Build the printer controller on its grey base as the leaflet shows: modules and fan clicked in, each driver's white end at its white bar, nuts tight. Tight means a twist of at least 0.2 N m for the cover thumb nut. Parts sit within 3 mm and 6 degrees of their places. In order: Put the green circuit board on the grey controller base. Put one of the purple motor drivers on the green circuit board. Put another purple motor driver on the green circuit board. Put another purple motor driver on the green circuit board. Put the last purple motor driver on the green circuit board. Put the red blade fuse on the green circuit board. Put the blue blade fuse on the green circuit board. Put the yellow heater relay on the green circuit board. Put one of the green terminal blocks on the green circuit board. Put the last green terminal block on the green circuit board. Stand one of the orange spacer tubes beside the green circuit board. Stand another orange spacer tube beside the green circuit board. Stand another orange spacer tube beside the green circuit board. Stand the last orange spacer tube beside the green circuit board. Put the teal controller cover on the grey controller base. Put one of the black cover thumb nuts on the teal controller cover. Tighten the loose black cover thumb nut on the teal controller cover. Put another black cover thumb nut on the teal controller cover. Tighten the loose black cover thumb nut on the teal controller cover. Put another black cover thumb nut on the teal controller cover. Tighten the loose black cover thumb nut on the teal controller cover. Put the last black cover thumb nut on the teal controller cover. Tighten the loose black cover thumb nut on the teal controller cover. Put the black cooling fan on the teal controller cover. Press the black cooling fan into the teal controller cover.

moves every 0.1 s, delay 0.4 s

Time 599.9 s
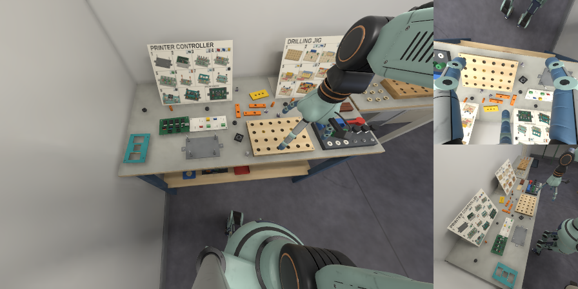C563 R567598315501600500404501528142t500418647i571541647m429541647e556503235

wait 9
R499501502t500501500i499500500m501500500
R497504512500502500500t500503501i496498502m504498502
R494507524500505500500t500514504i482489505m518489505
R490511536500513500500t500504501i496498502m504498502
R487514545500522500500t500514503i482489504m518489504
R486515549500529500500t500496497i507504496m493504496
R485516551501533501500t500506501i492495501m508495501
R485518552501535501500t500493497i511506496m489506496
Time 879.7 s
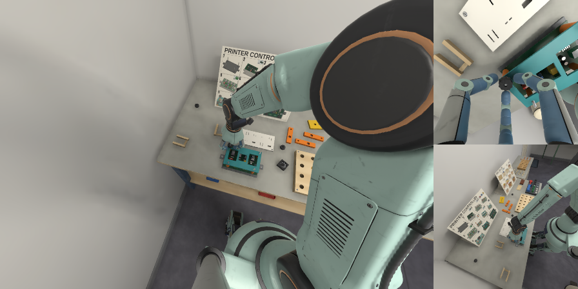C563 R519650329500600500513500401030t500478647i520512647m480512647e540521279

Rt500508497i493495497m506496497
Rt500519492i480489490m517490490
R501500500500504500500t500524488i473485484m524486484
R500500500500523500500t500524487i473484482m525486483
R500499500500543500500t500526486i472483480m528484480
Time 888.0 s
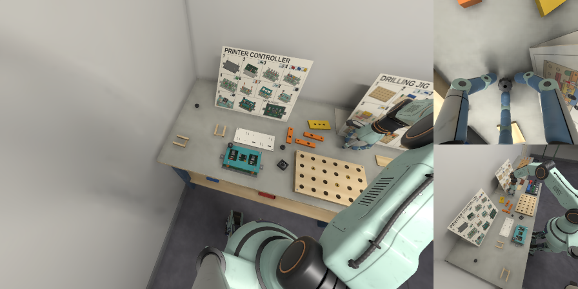C563 R671664335500600500592500540035t500475647i522513646m478513646e614559286

Rt500505500i496497500m504498500
Rt500501500i500499500m500499500
Rt500503498i496497498m504497498
Rt500507496i491495495m509495495
Rt500509496i489494494m511494494
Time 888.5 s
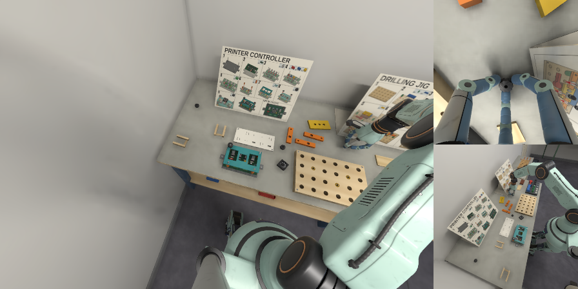C563 R671664335500600500592500540024t500481647i517510647m482510647e614559286

hold
hold
R500495500m509494496
R500488500
R500477500
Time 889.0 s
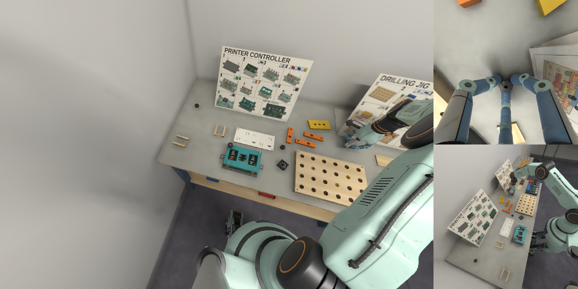C563 R671664335500600500592500540021t500482646i516509646m484510646e614559286

R499468499500499500500
R491460498500492500500
R481458498500483500500
R466466496500472500500
R454480494500463500500
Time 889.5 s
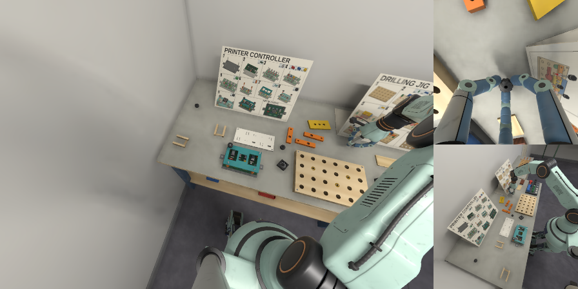C563 R671657335500600500592500540021t500482646i516509646m484510646e612556285

R449491493499458500500
R447497493499454500500
R450500494499453501500
R453500494500452501500
R456500494500452501500
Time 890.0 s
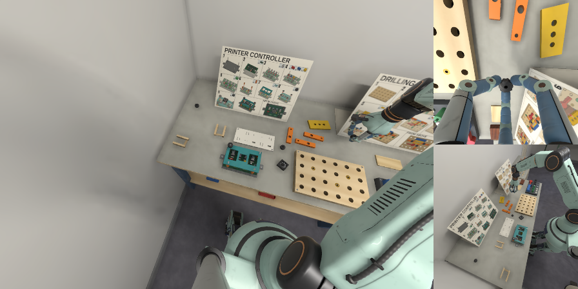C563 R654641333501600501563499578021t500482646i516509646m484510646e601538280

R457500494499453500500
R457500495499452500500
R458500495500453500500
R459500495500453501500
R459500494499452501500
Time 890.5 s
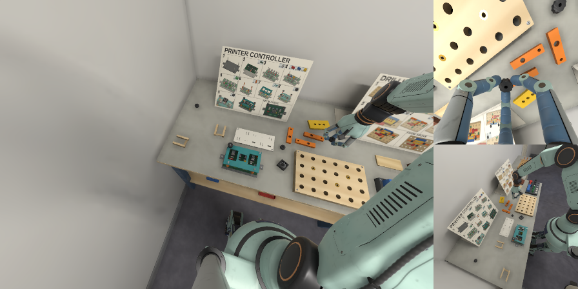C563 R628641329500600501479499598021t500482646i516509646m484510646e587526276

R458500494499452500500
R458500495500452500500
R457500495500452500500
R457500494500453500500
R455500494500453501500
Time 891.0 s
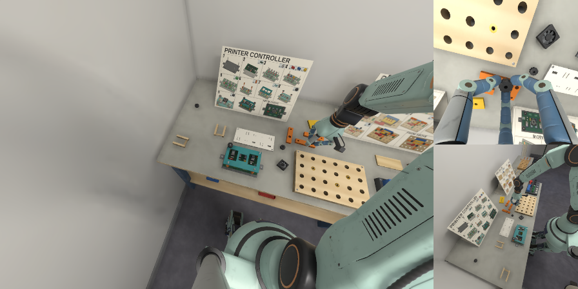C563 R605641327500600500410500544021t500482646i516509646m484509646e576519272

R453500494499454501500
R450500494500453500500
R447500493500454500500
R449501493500460501500
R454504493500467501500
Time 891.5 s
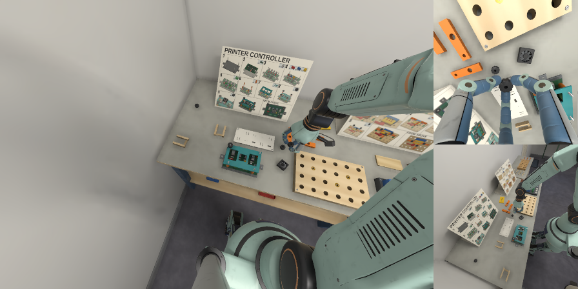C563 R581641324501600500410500457021t500482646i516509646m484509646e566514268

R468510496500475501500
R485515498499485501500
R495512500500493501500
hold
R500500500500500500500
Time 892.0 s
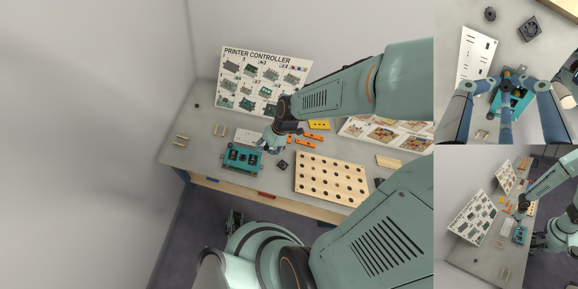C563 R555642321501600500464501407021t500482646i516509646m484509646e556512266

R500500499
hold
R500500500500499500500
R500501499500494501500
R501502498500489501500
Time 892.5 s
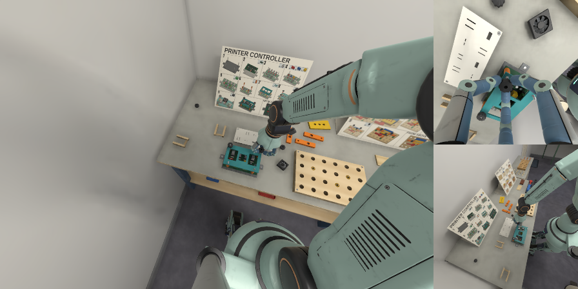C563 R553646321501600500473500404021t500482646i516509646m484509646e555514269

R501502498500492501500
R500502499i491495496m510494495
R500503499
R499503500
R499502500
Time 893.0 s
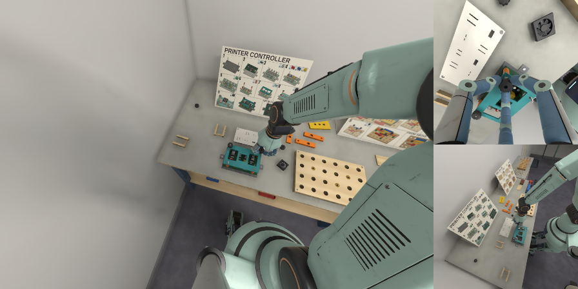C563 R553646320500600500483500401021t500482646i516509646m484509646e555514269

R499502500
hold
R500502500
R500503500
R500504500
